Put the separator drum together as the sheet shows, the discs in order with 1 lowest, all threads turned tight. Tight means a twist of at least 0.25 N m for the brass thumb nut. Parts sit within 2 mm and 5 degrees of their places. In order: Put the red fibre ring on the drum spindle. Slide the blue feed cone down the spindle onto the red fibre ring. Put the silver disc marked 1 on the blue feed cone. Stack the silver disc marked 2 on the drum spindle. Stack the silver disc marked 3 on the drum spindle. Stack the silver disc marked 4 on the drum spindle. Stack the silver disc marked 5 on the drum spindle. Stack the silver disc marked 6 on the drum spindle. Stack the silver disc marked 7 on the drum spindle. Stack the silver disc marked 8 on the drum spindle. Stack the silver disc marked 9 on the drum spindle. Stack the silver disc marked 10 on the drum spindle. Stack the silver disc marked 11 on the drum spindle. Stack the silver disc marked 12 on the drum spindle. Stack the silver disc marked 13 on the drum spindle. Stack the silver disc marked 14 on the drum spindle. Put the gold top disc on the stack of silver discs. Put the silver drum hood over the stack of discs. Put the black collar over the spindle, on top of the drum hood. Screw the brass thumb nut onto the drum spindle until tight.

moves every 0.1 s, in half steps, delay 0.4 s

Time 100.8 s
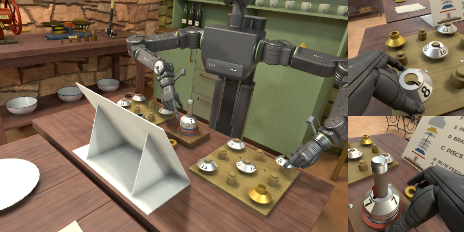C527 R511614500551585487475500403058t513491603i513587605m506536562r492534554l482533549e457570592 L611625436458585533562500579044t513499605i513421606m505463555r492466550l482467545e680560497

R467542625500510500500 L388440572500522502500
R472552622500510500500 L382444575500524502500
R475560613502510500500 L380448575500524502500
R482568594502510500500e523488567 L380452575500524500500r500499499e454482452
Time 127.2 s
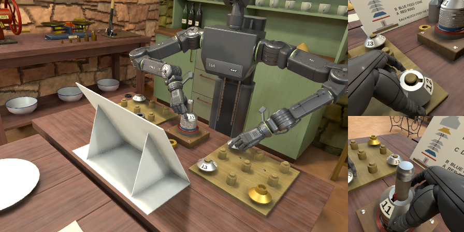C527 R524618492552585489479500402047t513499605i512581606m506538553r492536547l482535543e463585582 L575636470472585545584500554046t512501604i512421605m505464562r492466555l482467550e668566487

R463474510t500495499i500503499m500500505r500499503l500499504 L500486502t500487501m500500497l501500498
R452462514m500500505r500498503l500499503e480466529 L500472502m500500497r500500498l501500498
R438460530498494500500t500498500i500502500m499500505r500498503e475456548 L498450502m500500497r500500498
R427468552500486500500l500500501 L497432505r500500498l500500498
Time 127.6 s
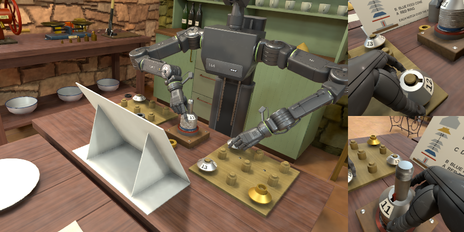C527 R523617492552585489479500402055t513494604i512585605m506537554r492535549l482534544e463585583 L574636470472585545584500554045t512502605i513424606m505464560r492466554l482467548e668566487

R417478578500482500500m500499503r500500502l500500501 L489418508500512500500i500513500m500500497r500500498l500500498
R410486599500480500500r500501503l501500503 L476412512500524502500
R408494613500478498500r500501502 L454406519500534502500m500500498r500500498l500499498e469478472
R410500621500478498500 L435404526500540500500e449478459
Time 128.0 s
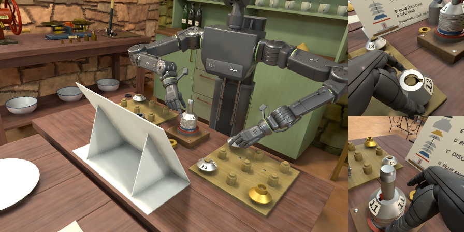C527 R516612495552585490480500402058t513491604i512586605m505537560r492533552l482533547e459579590 L574631470472585545584500554045t512501605i513424606m505464557r492466551l483467546e670564488

R410506625500478500500l500500501 L418404533500542500500i501512500m500499499r499499498
R412510627500478500500 L409410536500542500500
R417516628500476500500 L401416542500542500500
R419520630500476500500 L396424545500542500500
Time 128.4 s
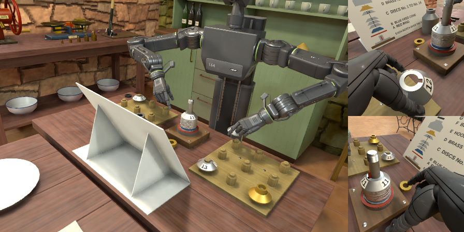C527 R502611510553585495491500400058t513491604i512587604m505536562r492534555l482533550e457572609 L570618471477585548590500543045t512502605i512424606m505464554r492466549l482466544e667561485

R419526630500476500500 L390432547500542500500e381480450
R419530628500478500500 L386440548500542502500e370480455
R421536628500478500500 L382450551500542502500e359482463
R423542627500478500500 L382464551500542502500
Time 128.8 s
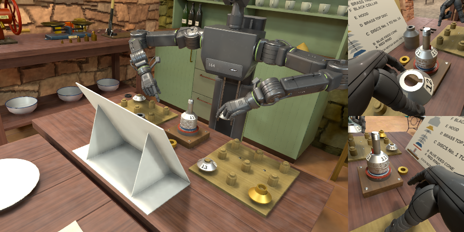C527 R488613530553585501503500400058t513491604i512587604m505536562r492534555l482533550e460566628 L556604477489585552598500522045t512502605i512424606m505463554r491466548l482466543e653558477

R426552625502476500500 L394486547500540502500
R431562618502476500500 L413508540500538502500
R443568600502476500500 L443530527500528502500
R458572579502478500500 L472540514
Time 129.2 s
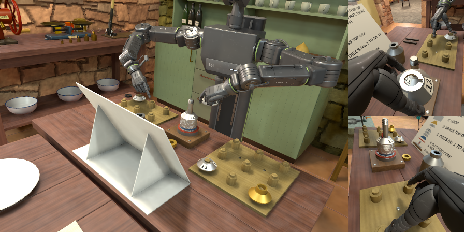C527 R474618552552585508516499401058t513491604i512587604m505536562r492534555l482533550e464559639 L536594485503585553600500495045t512502605i512424606m505463554r491466548l482466543e632555470

R475566550 L491534507
R490554528 L500520502
R498534510
hold
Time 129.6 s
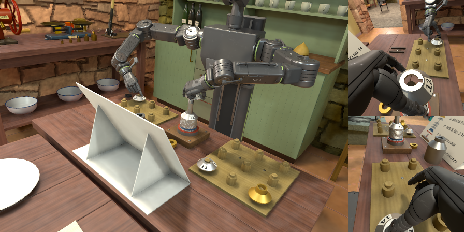C527 R464627567551585513526499403058t513491604i512587604m505536562r492534555l482533550e465558641 L525596490511584552598500479045t512502605i512424606m505463554r491466548l482466543e616559470

hold
R502502502
hold
hold
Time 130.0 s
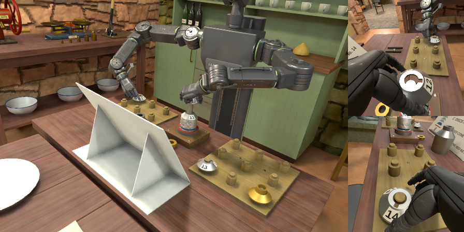C527 R462635572551585517531500405058t513491604i512587604m505536562r492534555l482533550e464561639 L525600491511585552597501478045t512502605i512424606m505463554r491466548l482466543e616560470

hold
hold
R504498499 L504498499
R506498497 L506498499
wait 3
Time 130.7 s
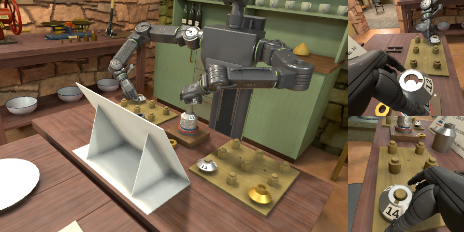C527 R462636572551585517531500405058t513491604i512587604m505536562r492534555l482533550e464561639 L525600490511585552597501478045t512502605i512424606m505463554r491466548l482466543e616560470

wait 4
L502502500
L500508500498502500500
L500514500
L502518500
L502524500e496506501
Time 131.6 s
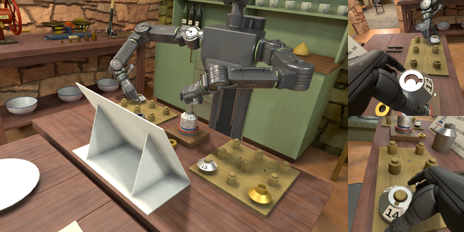C527 R462636572551585517531500405058t513491604i512587604m505536562r492534555l482533550e464561639 L525600490511585552597501478045t512502605i512424606m505463554r491466548l482466543e616560470

L502532500
L502540500
L502548500
L504552499
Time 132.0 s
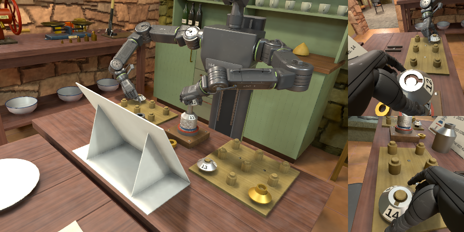C527 R462636572551585517531500405058t513491604i512587604m505536562r492534555l482533550e464561639 L525603490512585551597500477045t512502605i512424606m505463554r491466548l482466543e615561470

L504554499
L504546499
L502534502
hold
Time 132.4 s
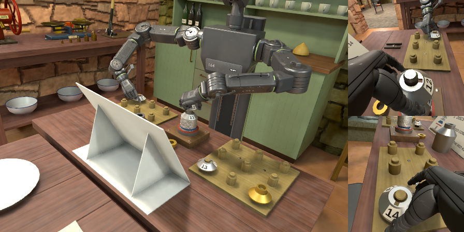C527 R462636572551585517531500405058t513491604i512587604m505536562r492534555l482533550e464561639 L525609490512585551597500477045t512502605i512424606m505463554r491466548l482466543e615565470

L502508502
hold
hold
hold
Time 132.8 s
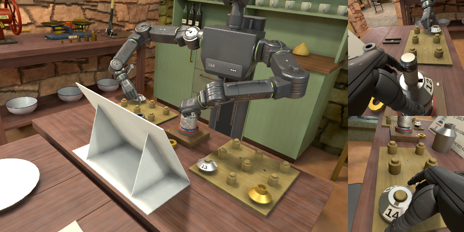C527 R462636572551585517531500405058t513491604i512587604m505536562r492534555l482533550e464561639 L525616490512585551597500477045t512502605i512424606m505463554r491466548l482466543e614568471

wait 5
L502500500t500492501i500507500m500500499
Lt500499500i500501500m500500499
L502502502t500501500i500499500m500500501
Lt500502500i500499500m500500501
Lt500502500i500498500
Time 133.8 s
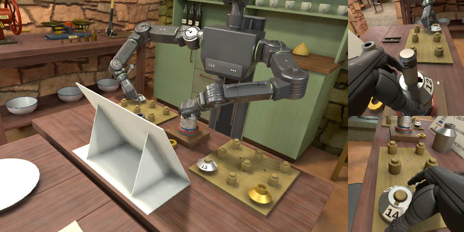C527 R462636572551585517531500405058t513491604i512587604m505536562r492534555l482533550e464561639 L525617490512585551597500477045t512502605i512424605m505463553r491466548l482466543e614568471

L504498497t500502500i500498500
L500494488t500506499i500491499m500500502r500500502l500500501
L498488476t500505499m500500505r500501503l500502502
L494474464t501503499m500500505l500501504e486486500
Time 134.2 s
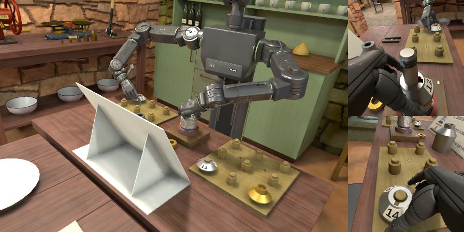C527 R462636572551585517531500405058t513491604i512587604m505536562r492534555l482533550e464561639 L525617490512585551597500477049t512504605i512422605m505463554r491466548l482466543e614569471

L493464453500496500500m500500505r500500505e482480499
L498466434500484500500m500500504r500500504e498478498
L507480416500470500500r500499503l500500501
L522496395500460500500r500500502l500500501
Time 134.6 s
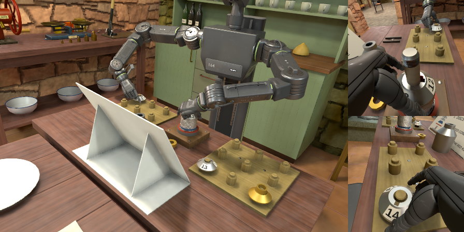C527 R462636572551585517531500405058t513491604i512587604m505536562r492534555l482533550e464561639 L524616488512585551597500477058t512509604i512413604m505463557r491466550l482467545e613568471

L536512381500454500500l500500501
L545524374500452500500l501500501
L551532373500452500500l501500501
L555540374500452500500l501500501e533516503
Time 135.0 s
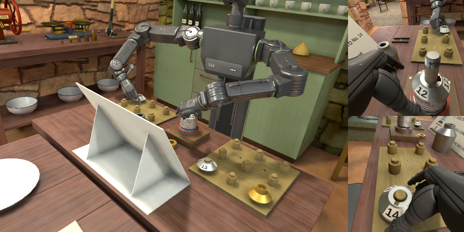C527 R462636572551585517531500405058t513491604i512587604m505536562r492534555l482533550e464561639 L524612475506585553599500489059t513509603i512413604m505463562r492466555l482467548e614566470

L558546378500452500500l500500501e525518502
L558556380498452500500e519520503
L558564390498452500500
L549572409498452500500
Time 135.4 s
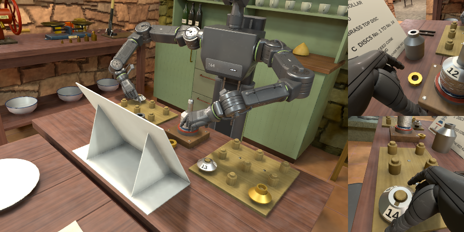C527 R462636572551585517531500405058t513491604i512587604m505536562r492534555l482533550e464561639 L530616455492584553599500515059t513509603i512413604m505463562r492466555l482467549e620568470

L538574433498454498500
L524568462500466498500
L513556482
L505536495500490500500
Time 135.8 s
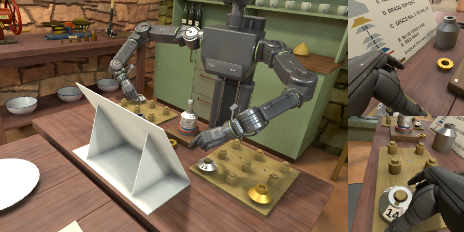C527 R462636572551585517531500405058t513491604i512587604m505536562r492534555l482533550e464561639 L537624439480584550593500537059t513509603i512413604m505463562r492466555l482467550e623572471

L502518500
hold
R502498502
hold
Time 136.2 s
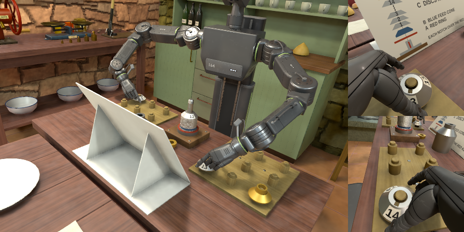C527 R462636572551585517531500405058t513491604i512587604m505536562r492534555l482533550e464561639 L541635432472585546585499553059t513509603i512413604m505463562r492466555l482467550e624576472

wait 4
L499500504498502500500t499492501i500506501
L497500507t499491501i500512501
Lt500492501i501507501
Lt500494500i500505500
L501498504t500497500i500502500
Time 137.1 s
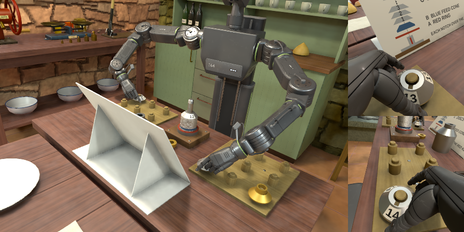C527 R462636572551585517531500405058t513491604i512587604m505536562r492534555l482533550e464561639 L541636432472585545585499553058t513509603i512413604m505463562r492466555l482467550e624577472

Lt500493501i500508501m500500499r500500499l500500499
Lt500488501i501513501m500500497r500500497l501500498
L502496502t501487501
L502486502t501487501i501513501m500500497l501499498
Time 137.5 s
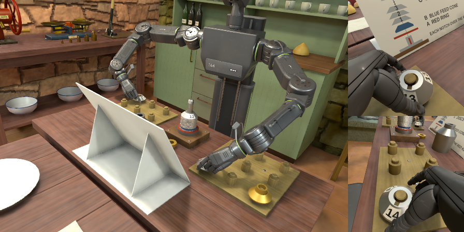C527 R462636572551585517531500405058t513491604i512587604m505536562r492534555l482533550e464561639 L540636432472585545585500553046t513501604i512421605m505463562r492466555l482467550e624577472

L502472502m500500497r500500498l501500498
L502450502i500513500r500500498l500500498
L502430502500498500500m500500497r500500498l500500498
L500416514500488500500e535440493
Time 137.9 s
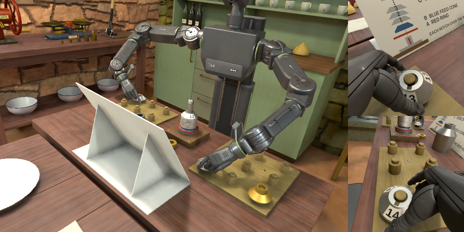C527 R462636572551585517531500405058t513491604i512587604m505536562r492534555l482533550e464561639 L540635433472585545585500553045t513500605i513423606m505463558r492467553l482467547e624577472

L497408531500476500500m500500498r500500498l500500498
L492404556500466500500m500500498r500500498l500499498
L486402581500460502500
L481404602502460502500
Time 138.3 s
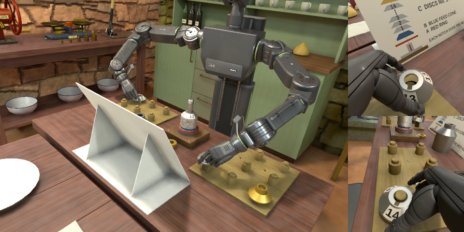C527 R462636572551585517531500405058t513491604i512587604m505536562r492534555l482533550e464561639 L540625433471585544583500555045t513500605i512423605m505463555r492467551l482467545e628571471

L480410616502460502500m500499499r500499499l500499499e526382514
L479418625504460501500
L476426629502460502500
L474434632501458504500
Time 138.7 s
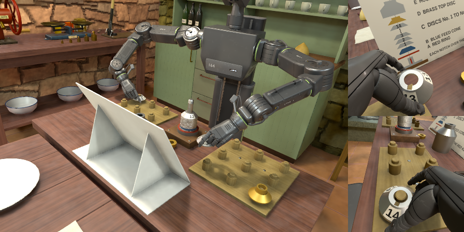C527 R463636572551585517531500405058t513491604i512587604m505536562r492534555l482533550e464561639 L537612443464586537572500570045t513500605i512423605m505463553r492467549l482466543e636554471

L472440632501458504500t500487501r500499499
L470448634499456504500
L470460634499456504500e418480491
L474482621499458504500e398476494
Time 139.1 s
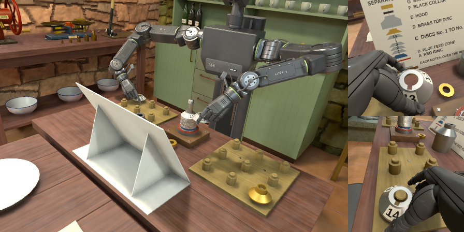C527 R462636572551585517531500405058t513491604i512587604m505536562r492534555l482533550e464561639 L533599465457586528553499585045t513500605i512423605m505462553r492466548l482465543e638543473

L479506602501460504500e392480496
L488528569500472502500e413498497
L496540537e439514499
L500534514
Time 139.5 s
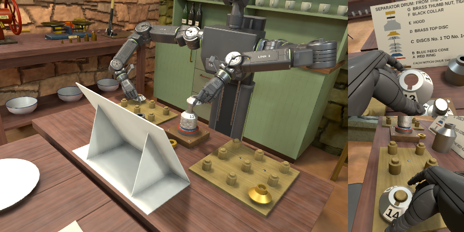C527 R462636572551585517531500405058t513491604i512587604m505536562r492534555l482533550e464561639 L528594485450585517532500595045t513500605i512423605m505462553r492465547l482465543e628540472

hold
hold
hold
hold
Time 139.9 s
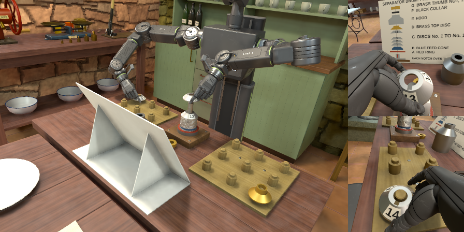C527 R462636572551585517531500405058t513491604i512587604m505536562r492534555l482533550e464561639 L527599491449585512523500597045t513500605i512423605m505462553r492465547l482465543e617540472

hold
hold
hold
hold
hold
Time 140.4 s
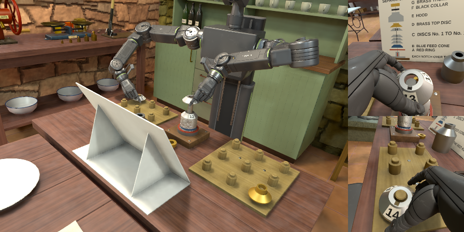C527 R462636572551585517531500405058t513491604i512587604m505536562r492534555l482533550e464561639 L527600491449585512523500597045t513500605i512423605m505462553r492465547l482465543e616541471

hold
L502502500
L502506500500502500500
L502512500
L502518500
L504524499
L504534499
L504554501
L504572501t499487500r499499500e485544494
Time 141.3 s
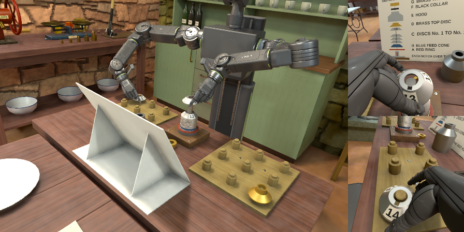C527 R462636572551585517531500405058t513491604i512587604m505536562r492534555l482533550e464561639 L527602491449585512524500597045t513500605i512423605m505462553r492465547l482465543e616542471

L504566501
L504548501
L502526502
hold
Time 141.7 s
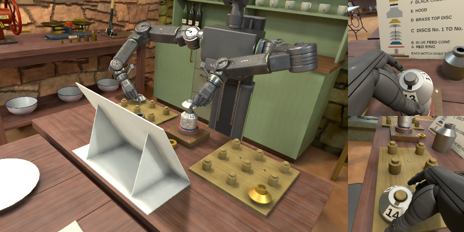C527 R462636572551585517531500405058t513491604i512587604m505536562r492534555l482533550e464561639 L527608491449585513524500597045t512500605i512423605m505462553r492465547l482465543e615547470

hold
hold
Lt502487501
hold
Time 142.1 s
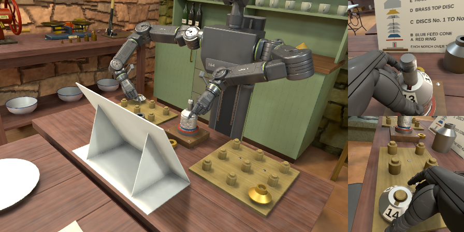C527 R462636572551585517531500405058t513491604i512587604m505536562r492534555l482533550e464561639 L527615491449585512524500597045t511500604i512423605m505462553r491464547l482465543e614551470

hold
hold
hold
hold
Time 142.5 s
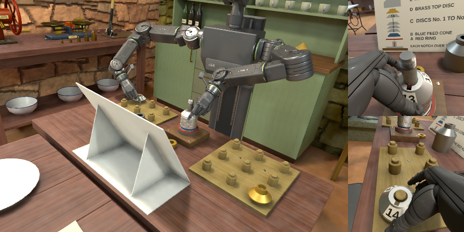C527 R462636572551585517531500405058t513491604i512587604m505536562r492534555l482533550e464561639 L527616491449585512524500597045t512500604i512423605m505462553r491464547l482465543e614551470

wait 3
R504498501t500508501i500491501 L504500499t500493501i501506501
R507500503498504500500t500514501 Lt499500500i500501500
Lt500501500i500499500
Rt500504500i500495500 L502500502t500502500i499499500
Rt500500501i500494501 Lt501502500i500498500
Rt500505501i500490501m500500499r500500498l500500498 L504500499t500502500i500497500
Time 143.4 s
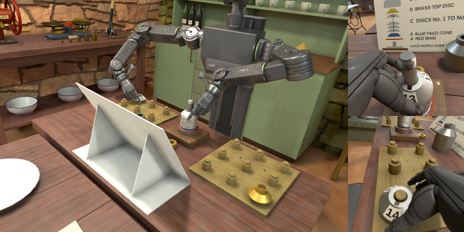C527 R463636572551585516531500405048t513498605i512580605m505536562r492534555l482533550e464561639 L527616491449585512524500597046t512501605i512422605m505462553r491464547l482465543e614551470

Rt500513501i501487501m500500497 L514496498t500507499i500492499m500501503r500500501l500501503
R502496502i501489501r500500497 L526490496t500505499i500493499m500502506r500502505
R502486502m500500497l501500498 L539474492i501496499m500502506r500501504l501502505
R502472502i500488501m500500497r500500498 L550462486i501499500m500500505l500500503
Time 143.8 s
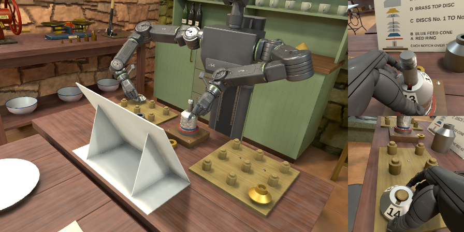C527 R463636572551585515529500404046t513498605i512577605m505536562r492534555l482533550e464560640 L527616491449585512524500597050t512504604i512420605m505462553r491464547l482465543e614552470

R502450500r500500498l501500498 L560466468500502500500m500500504r500500502l500500502e584472505
R506432497m500500497r500500498l500500498 L567478449500506500500l500500501e605476510
R516422483500510500500 L571492420500508500500m500500502r500500502l500500501e620488518
R531420465500522500500i501488500m500500498r500500498l500500498 L573502400500510500500l501500501e623496525
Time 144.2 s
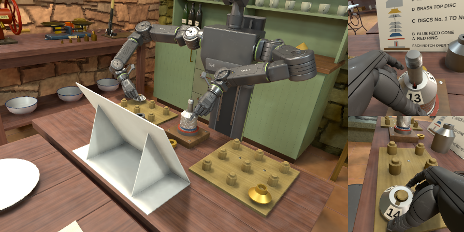C527 R463635572551585515529500404044t512500605i513578606m506536558r492534552l482533547e465560640 L531614490449585513524500597057t512509604i512413604m505464559r491466551l482467547e620550470

R550424442502532500500 L571510386500510502500r500500502
R567428421500536500500m500501498r500501498l500501498 L570512378500510502500l501500501e604516532
R577434409500538500500e505496505 L568516374500508502500e590522531
R584440402498538498500 L567518372500508500500e569524528
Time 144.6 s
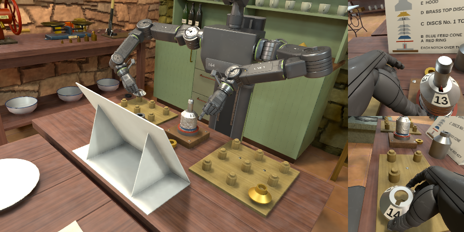C527 R464625571551585514527500404044t512500605i512578606m506536555r492534550l482533545e466555644 L540611481449585514526500596058t512509603i513412604m505464562r491466553l481466548e637547472

R585444398498540498500 L565520371498508500500r500501501l500501501e552526522
R589448395498540498500t501512501r499501499l500501499 L563520371498510500500e533520515
R591452393498540498500 L561522371498510500500e520518509
R590454391498538500500 L561524371498510500500e504518501
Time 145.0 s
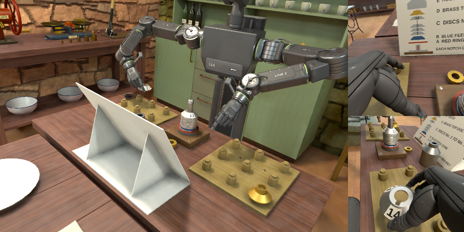C527 R475613556552585504506501400045t512500605i513577605m506537553r492534548l482534543e468553645 L552613460450585518532499595058t512509603i513412604m505464562r491466555l482466549e652550477

R590456391498538500500 L559524369498508500500e493526495
R590456391496540501500 L557526370498508502500e484532490
R590458389496540499500 L557530370498508502500
R588458389496542499500 L555532370498508500500
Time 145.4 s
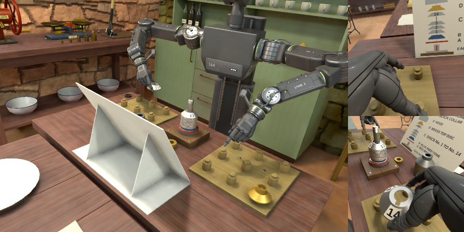C527 R487607542552585495487502401045t513500605i513577605m506537553r491535547l482535543e464558639 L560617442451585521537499593058t512509603i513412604m505464562r491467556l482467550e657553479

R588460387496542499500 L553538372498510500500
R590464389496542499500 L550546381498510502500
R590468389496542499500e518542301 L541554401498510502500
R590474391496542501500e530508301 L533560424498510502500
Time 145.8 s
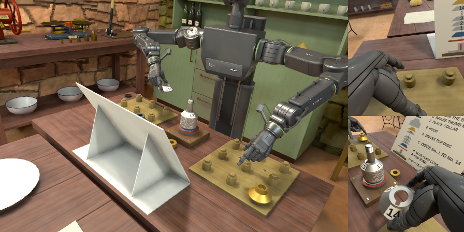C527 R502600522549585484466502406045t513500605i513577605m506537553r491535547l482535542e458570620 L570622418452585523542499591058t512509603i513412604m505464562r491467556l482467550e653560477

R584484402498540500500e535478321 L520558456
R571500420498538500500e538456350 L509550482
R547520448498528502500e525456403 L502534500
R524534474e514466449
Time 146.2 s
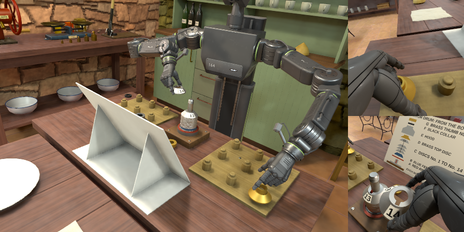C527 R516595503545585472446501416045t513500605i513577605m506537553r491535547l482535542e459578590 L577630400453585525546499589058t512509603i513412604m505464562r491467556l482467550e641572474

R509532493e505482481
R502520502500502500500
hold
R498502502
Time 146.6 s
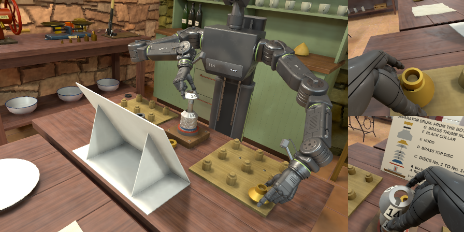C527 R525597492539585464433500426045t513500605i513577605m506537553r491535547l482535542e463572571 L579636398453585526548500588058t512509603i513412604m505464562r491467556l482467550e635577473

hold
hold
hold
hold
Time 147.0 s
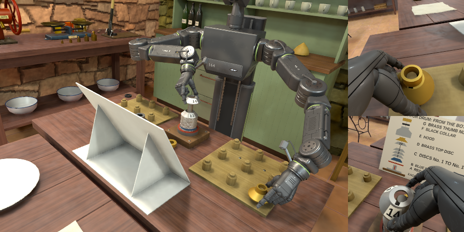C527 R525600492539585464432500426045t513500605i513577605m506537553r491535547l482535542e463571570 L578637398454585526548500588058t512509603i513412604m505464562r491467556l482467550e634577473

R497500505 L497496505
L497494507
hold
hold
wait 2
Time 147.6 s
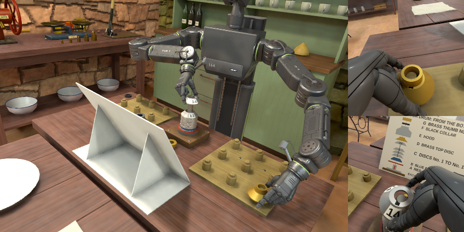C527 R525600492539585464432500426045t513500605i513577605m506537553r491535547l482535542e463571571 L578637398454585526548500588058t512509603i513412604m505464562r491467556l482467550e634577473

R498500502
R498504502500498500500e496490503
R498510502e498486500
R500516502e496484501
R498524502e498490500
R498532502e500496500
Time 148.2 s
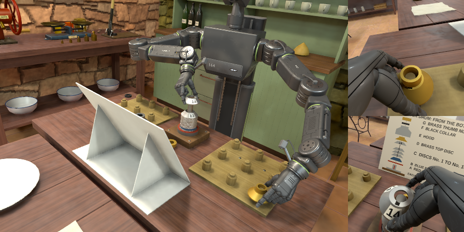C527 R525601492539585464433500426045t513500605i513577605m506537553r491535547l482535542e463570571 L578636398454585526548500588058t512509603i513412604m505464562r491467556l482467550e635577473

R499550504e502504500
R499562504e502516502
R499558504e504520501
R500544502
